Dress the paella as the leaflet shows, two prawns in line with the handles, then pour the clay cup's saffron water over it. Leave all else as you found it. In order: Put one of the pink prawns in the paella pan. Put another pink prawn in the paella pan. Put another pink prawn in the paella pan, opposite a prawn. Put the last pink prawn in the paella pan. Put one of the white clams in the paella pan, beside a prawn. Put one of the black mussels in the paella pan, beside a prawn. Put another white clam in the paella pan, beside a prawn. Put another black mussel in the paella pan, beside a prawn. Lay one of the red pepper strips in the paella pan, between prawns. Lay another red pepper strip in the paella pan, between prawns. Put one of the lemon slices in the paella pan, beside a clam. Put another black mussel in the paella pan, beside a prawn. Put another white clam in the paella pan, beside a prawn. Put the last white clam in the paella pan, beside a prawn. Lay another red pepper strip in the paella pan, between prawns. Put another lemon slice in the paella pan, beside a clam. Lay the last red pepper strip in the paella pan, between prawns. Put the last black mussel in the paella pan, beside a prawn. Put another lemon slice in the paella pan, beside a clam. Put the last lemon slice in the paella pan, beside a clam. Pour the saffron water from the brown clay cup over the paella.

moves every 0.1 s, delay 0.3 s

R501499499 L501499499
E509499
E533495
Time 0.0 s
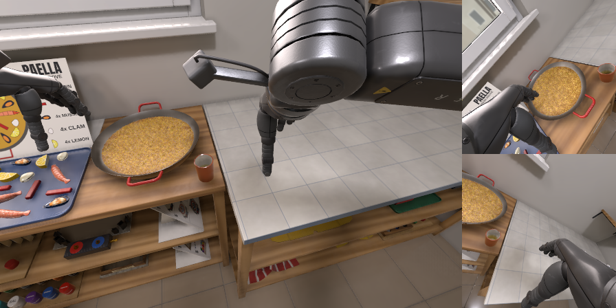C545 R516562319500600500513500599096t515488623i521606624m504606625r487607622l472604602e592523283 L413560334500600500487500401096t515512623i521394624m504394625r487393622l472396602e369559263 E507535

L501498499 E566490
E600485
E626481
E638479
E636479
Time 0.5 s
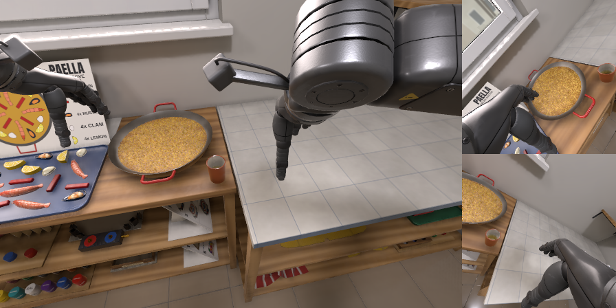C543 R530563315500600500528500596096t515488623i521606624m504606625r487607622l472604602e599523269 L430561345500600500472500404096t515512623i521394624m504394625r487393622l472396602e376560282 E516534

E618482
E587487
hold
hold
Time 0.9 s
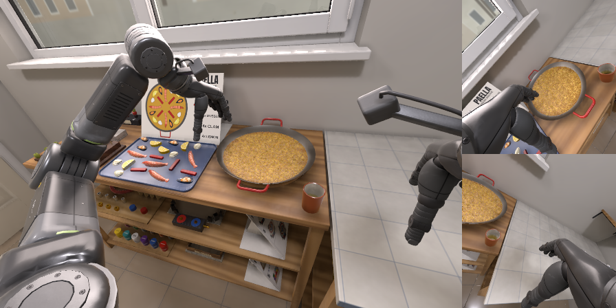C535 R571565286500600500574500567096t515488623i521606624m504606625r487607622l472604602e605526210 L502563364500600500426500433096t515512623i521394624m504394625r487393622l472396602e423562339 E548529

hold
hold
hold
hold
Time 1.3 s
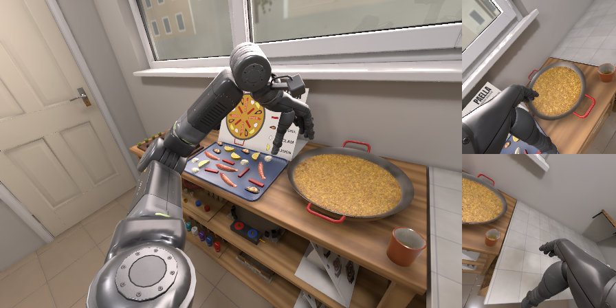C532 R582567267500600500588500548096t515488623i521606624m504606625r487607622l472604602e598528186 L533565359500600500412500452096t515512623i521394624m504394625r487393622l472396602e450564353 E561527

hold
B500502502
B500509509
B499520520
B499532532
B498542542
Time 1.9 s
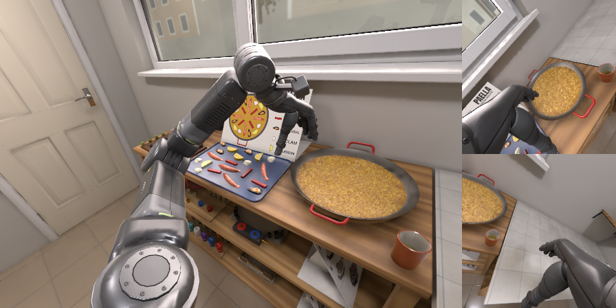C532 R582567267500600500588500548096t515488623i521606624m504606625r487607622l472604602e597528187 L534565359500600500412500452096t515512623i521394624m504394625r487393622l472396602e449564354 E561527

B498551551
B497557556
B496560559
B496560560
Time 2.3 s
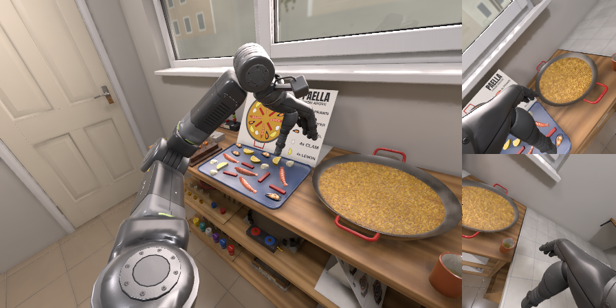C532 R582567268500600500588500548096t515488623i521606624m504606625r487607622l472604602e596528191 L533565360499600500412499452096t515512623i521394624m504394625r487393622l472396602e446564356 E561527

B496557558
B497551552
B497544544
B498535535
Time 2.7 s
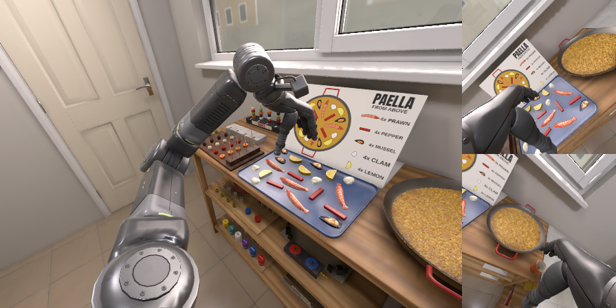C532 R582567267500600499588500548096t515488623i521606624m504606625r487607622l472604602e597527190 L533565359500600500412500452096t515512623i521394624m504394625r487393622l472396602e446564355 E561527

B499524524
B500512512
B502507508
B506513515
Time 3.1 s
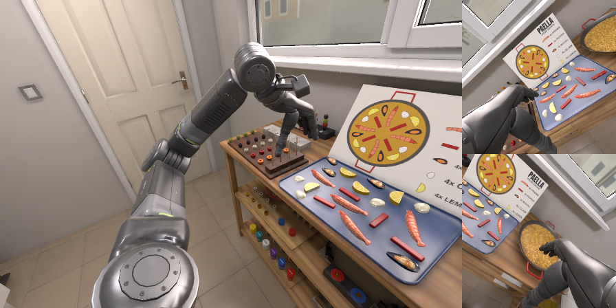C532 R583567266500600499588500548096t515488623i521606624m504606625r487607622l472604602e599528185 L534565359500600500412500452096t515512623i521394624m504394625r487393622l472396602e451564353 E561527

B511526528
B515538541
B518548551
B520555558
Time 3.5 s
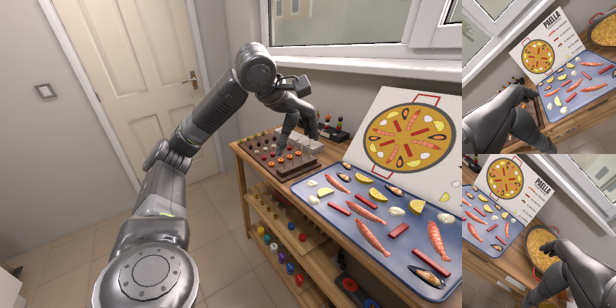C531 R583567267499600501588500547096t515488623i521606624m504606625r487607622l472604602e597528191 L534564360499600501412500452096t515512623i521394624m504394625r488393622l472396602e448564358 E561527

B521559562
B521559563
B520556560
B519552556
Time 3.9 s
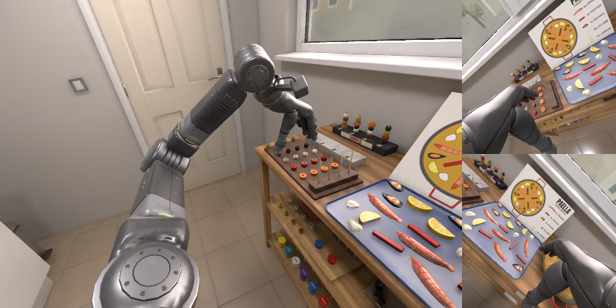C532 R582567267500600500588500548096t515488623i521606624m504606625r487607622l472604602e598528192 L534565360499600500412499452096t515512623i521394624m504394625r487393622l472396602e447564356 E561527

B516544547
B513533536
B508522523
B504509510
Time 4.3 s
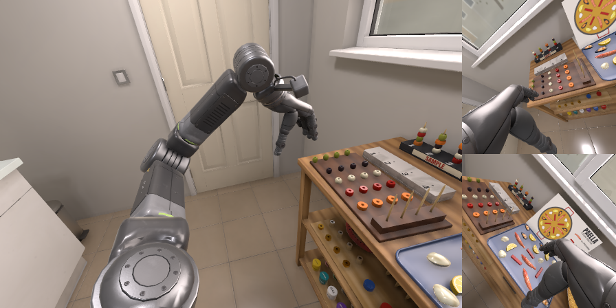C532 R582567267500600499588500548096t515488623i521606624m504606625r487607622l472604602e598527188 L533565359500600500412500452096t515512623i521394624m504394625r487393622l472396602e448564354 E561527

hold
hold
hold
hold
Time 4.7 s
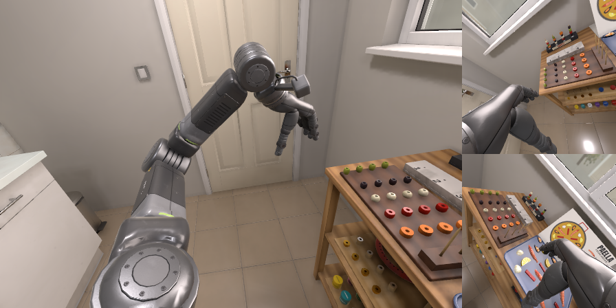C532 R582567266500600499588500548096t515488623i521606624m504606625r487607622l472604602e598527183 L534565358500600499412500452096t515512623i521394624m504394625r487393622l472396602e451564352 E561527

hold
hold
hold
hold
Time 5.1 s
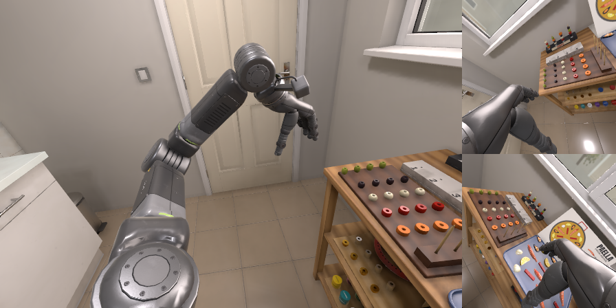C532 R582567267500600500588500548096t515488623i521606624m504606625r487607622l472604602e598528186 L534565359500600500412499452096t515512623i521394624m504394625r487393622l472396602e451564354 E561527

hold
hold
E499500
E487501
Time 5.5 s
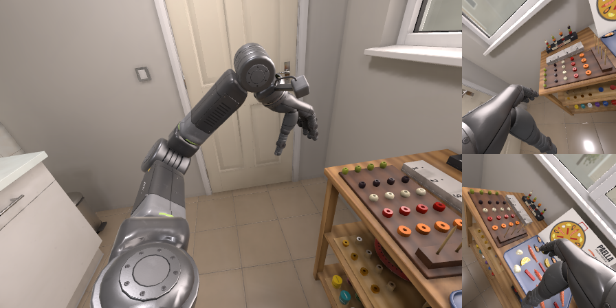C532 R582567267500600500588500548096t515488623i521606624m504606625r487607622l472604602e598528185 L534565359500600500412500452096t515512623i521394624m504394625r487393622l472396602e451564354 E561527

E465502
E436504
E405506
E378508
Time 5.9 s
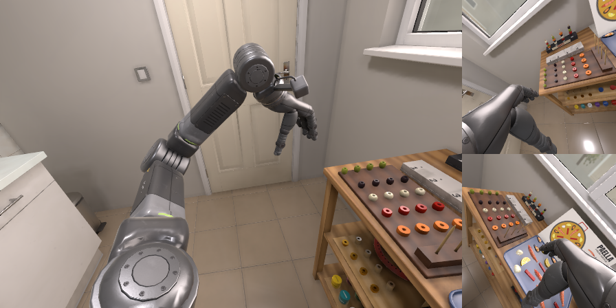C532 R581567269500600500587500550096t515488623i521606624m504606625r487607622l472604602e599527188 L531565360500600500413500450096t515512623i521394624m504394625r487393622l472396602e448564352 E560527

E355509
E339510
E331511
E329511
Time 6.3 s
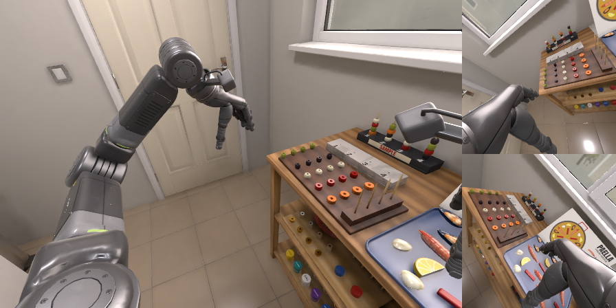C535 R564565293500600500567500574096t515488623i521606624m504606625r487607622l472604602e606526221 L487563363500600500434500425096t515512623i521394624m504394625r487393622l472396602e411562330 E542528

E336510
E350509
E371508
E397507
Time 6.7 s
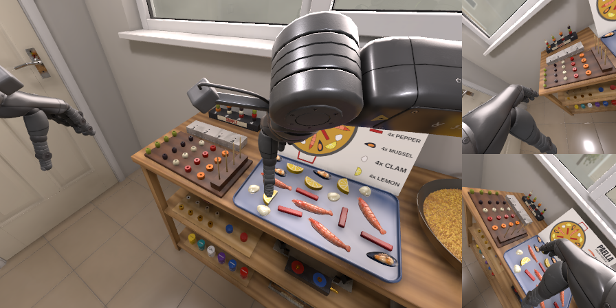C541 R501564320500600500496500600096t515488623i521606624m504606625r487607622l472604602e581524297 L397562317500600500504500400096t515512623i521394624m504394625r487393622l472396602e365560240 E497531

E429505
hold
hold
hold
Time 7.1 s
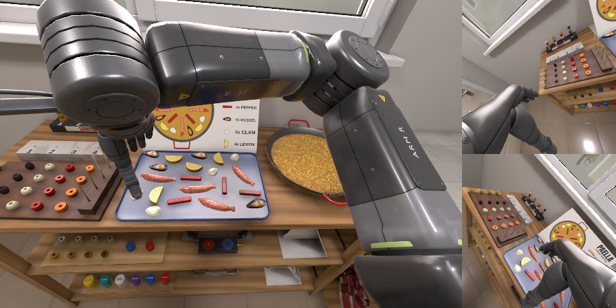C541 R454563308500600500446500584096t515488623i521606624m504606625r487607622l472604602e534524329 L366561252500600500554500416096t515512623i521394624m504394625r487393622l472396602e377560170 E467533

hold
hold
hold
hold
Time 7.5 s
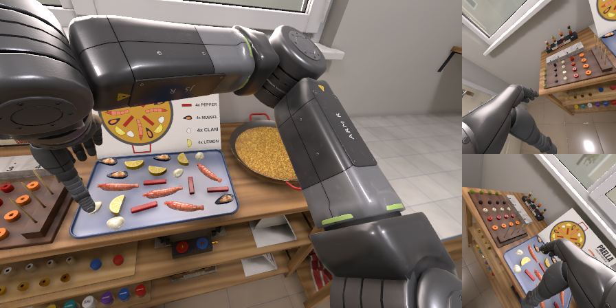C541 R447563303500600500439500579096t515488623i521606624m504606625r487607622l472604602e525524332 L364561240500600500562500421096t515512623i521394624m504394625r487393622l472396602e383560159 E461534

hold
Ri501500500r500495501
Rm501500500r500472499l501485506
Ri502500500m502500500r501440477l505454502
Rr502443452l507438477
Rr505469449l506455454
Rr502494470l504484459
Rr500500493
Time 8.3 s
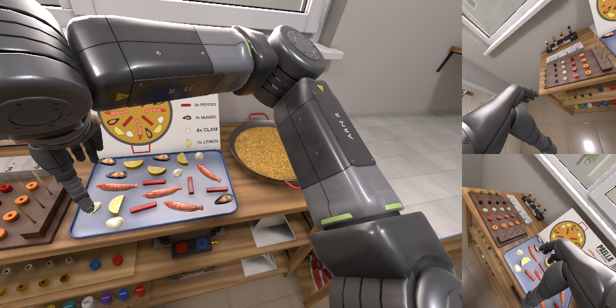C541 R447563303500600500438500579096t515488623i523605624m505606625r485556609l473569608e525524332 L364561240500600500562500421096t515512623i521394624m504394625r487393622l472396602e383560159 E461534

Rr500500498l501500497
Rr500500498l501500498
R501500498499500500500
R501502496496500501500
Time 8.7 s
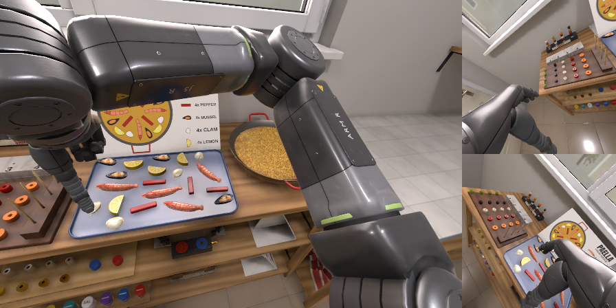C541 R447563303500600500438500579096t515488623i523606624m506606625r490540569l478539562e525524332 L364561240500600500562500421096t515512623i521394624m504394625r487393622l472396602e383560159 E461534

R500505492493501502500e501502501
R500507488489501502500e504501502
R500509483485502502500e502502501
R500509478481503503500e505503503
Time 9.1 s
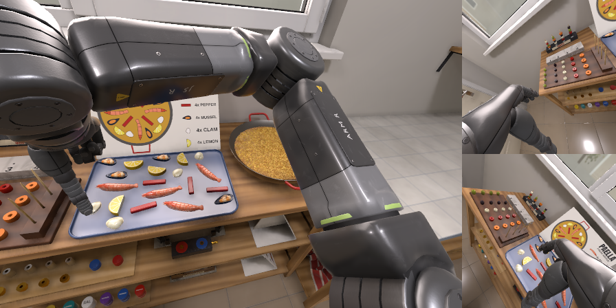C541 R446565301499600495439503579096t515488623i523606624m506606625r490540567l479539560e525525332 L364561240500600500562500421096t515512623i521394624m504394625r487393622l472396602e383560159 E461534

R500511474478505503500e504505503
R499508470474506503500e505504503
R500508467470508502500e507507505
R499502464466510502500e508505504
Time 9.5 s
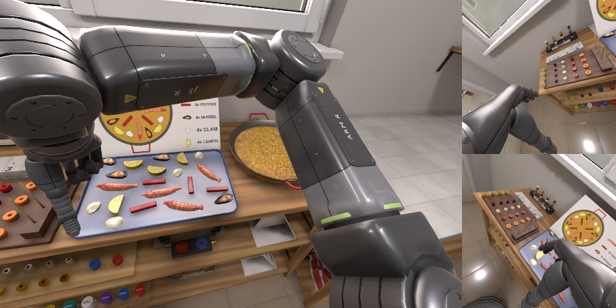C541 R445568293495596473442519579096t515488623i523606624m506606625r490540567l479539560e527526333 L364561240500600500562500421096t515512623i521394624m504394625r487393622l472396602e383560159 E461534

R499499461462513501500e508508505
R498493461459516500500e509509505
R497486463455519498500e510510507
R495479467452522496500e511510506
